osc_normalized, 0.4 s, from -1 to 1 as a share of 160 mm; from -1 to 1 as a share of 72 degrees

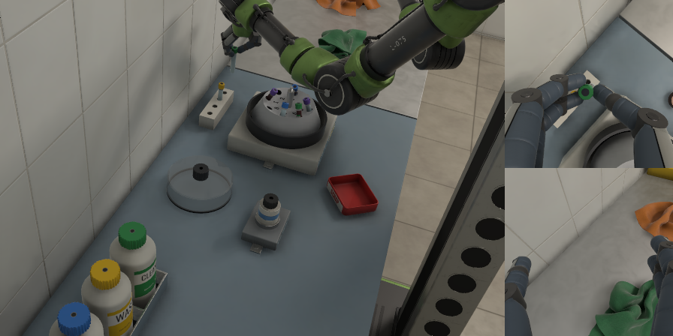R 453 -606 256, 60 -59 -54, -72 -69 -4, 126, tips 0 -75 146, 12 74 147, -12 74 147. L 576 -169 185, 37 -33 -87, -79 -61 -10, 7, tips 0 12 144, 12 -12 146, -12 -12 146. Base. Camera 173 1145 973, 18 -74 -65, -94 -32 11

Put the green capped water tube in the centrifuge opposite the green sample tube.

[0.000, 0.000, 0.000, 0.000, 0.000, 0.000, -1.00, 0.000, 0.000, 0.000, 0.000, 0.000, 0.000, 0.000, 0.000, 0.000, -0.382, 0.146, 0.142, -0.111, -0.049, 0.174, 1.00, 0.000, 0.000, 0.000, 0.000, 0.000, 0.000, 0.000, 0.000, 0.000, 0.000, 0.000, 0.000]
